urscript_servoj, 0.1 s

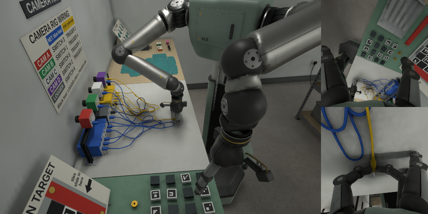R joints 67 29 -127 125 -62 -41 -40, 209 -158 6, -5 -4 -100, -73 -68 7, 5, tips 0 -14 129, 23 86 142, 0 9 130, -23 84 143. L joints 120 30 -131 80 -70 29 -69, 622 279 337, 1 0 -100, 90 -43 1, 126, tips 0 76 145, 23 -101 131, 0 -74 146, -23 -103 129. Torso joints 810. Base. Camera 923 345 791, -59 -52 -62, -63 78 -5
servoj([1.1673, 0.5048, -2.2200, 2.1859, -1.0750, -0.7076, -0.6984]) # right
rq_move(244) # right
set_thumb([0.000, -0.014, 0.129]) # right
set_index([0.023, 0.086, 0.142]) # right
set_middle([0.000, 0.009, 0.130]) # right
set_ring([-0.023, 0.084, 0.143]) # right
servoj([2.1018, 0.5270, -2.2827, 1.3969, -1.2203, 0.5111, -1.2103]) # left
rq_move(0) # left
set_thumb([0.000, 0.076, 0.145]) # left
set_index([0.023, -0.101, 0.131]) # left
set_middle([0.000, -0.074, 0.146]) # left
set_ring([-0.023, -0.103, 0.129]) # left
set_torso([0.810])
set_base([0.000, 0.000, 0.0000])

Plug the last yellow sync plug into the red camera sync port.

servoj([1.1461, 0.5312, -2.2153, 2.1991, -1.0808, -0.7393, -0.7803]) # right
rq_move(255) # right
set_thumb([0.000, -0.009, 0.126]) # right
set_index([0.023, 0.085, 0.142]) # right
set_middle([0.000, 0.001, 0.126]) # right
set_ring([-0.023, 0.083, 0.143]) # right
set_index([0.023, -0.103, 0.129]) # left
set_ring([-0.023, -0.103, 0.130]) # left
set_base([0.000, 0.000, 0.0003])
